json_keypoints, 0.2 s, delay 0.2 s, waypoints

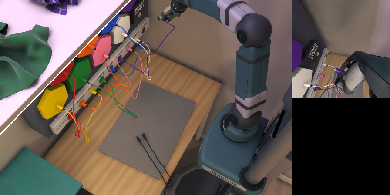R 560 -252 557, 59 35 -73, -17 -82 -54, 0, tips 18 35 106, 19 56 107, 7 45 63. Base. Camera 95 682 1493, 27 -48 -83, -86 -51 1
{"arm": {"points": [488.8, -294.3, 644.3, 561.6, -243.6, 562.8, 558.0, -260.5, 551.7], "thumb": [18.1, 35.1, 105.8], "index": [18.6, 56.2, 107.2], "middle": [6.5, 45.1, 63.0]}, "base": [0.0, 0.0, 0.000]}

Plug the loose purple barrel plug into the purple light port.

{"arm": {"points": [591.3, -291.0, 655.1, 660.8, -241.8, 569.9, 658.1, -259.0, 560.2], "thumb": [20.1, 53.7, 94.5], "index": [22.6, 39.5, 96.8], "middle": [6.6, 44.4, 63.5]}, "base": [-0.2, 0.0, 0.000]}
